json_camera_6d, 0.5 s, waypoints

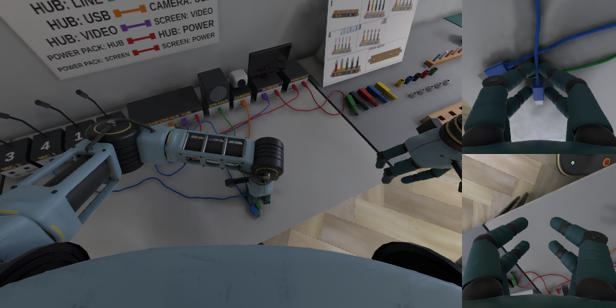R 371 40 415, 0 49 87, -100 0 0, 27, tips 18 -21 131, 19 22 131, -19 22 131, -19 -22 131. L 75 118 572, 0 49 87, -17 -86 49, 1, tips 18 6 133, 19 -12 132, -19 -17 131, -19 15 131. Base. Head 0 60. Camera 571, 0 -50 -87
{"right": {"position": [0.371, 0.040, 0.415], "rotation": [-0.002, 0.871, -0.490, -1.000, -0.002, -0.001], "gripper": 0.027, "thumb": [0.018, -0.021, 0.131], "index": [0.019, 0.022, 0.131], "middle": [-0.019, 0.022, 0.131], "ring": [-0.019, -0.022, 0.131]}, "left": {"position": [0.075, 0.118, 0.572], "rotation": [-0.986, 0.144, -0.086, -0.168, -0.857, 0.486], "gripper": 0.001, "thumb": [0.018, 0.006, 0.133], "index": [0.019, -0.012, 0.132], "middle": [-0.019, -0.017, 0.131], "ring": [-0.019, 0.015, 0.131]}, "base": [0.000, 0.000, 0.000], "head": [-0.001, 1.049]}

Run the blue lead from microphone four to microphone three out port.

{"right": {"position": [0.371, 0.040, 0.415], "rotation": [-0.002, 0.871, -0.491, -1.000, -0.002, -0.001], "gripper": 0.027, "thumb": [0.018, -0.022, 0.131], "index": [0.019, 0.022, 0.131], "middle": [-0.019, 0.022, 0.131], "ring": [-0.019, -0.022, 0.131]}, "left": {"position": [0.075, 0.120, 0.573], "rotation": [-0.986, 0.146, -0.085, -0.169, -0.855, 0.490], "gripper": 0.000, "thumb": [0.018, -0.028, 0.105], "index": [0.019, 0.036, 0.090], "middle": [-0.019, 0.030, 0.095], "ring": [-0.019, -0.032, 0.094]}, "base": [0.000, 0.000, 0.000], "head": [-0.001, 1.047]}
